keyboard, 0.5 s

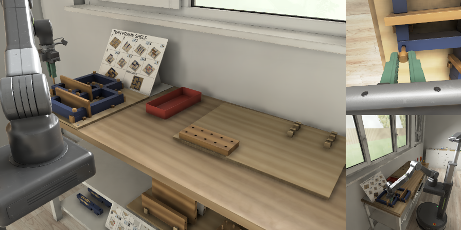R -590 495 1446, 0 100 1, 77 0 -64, 15. Base. Camera 609, 0 44 90, 100 0 0

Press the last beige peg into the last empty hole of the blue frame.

> f22 s1 x15
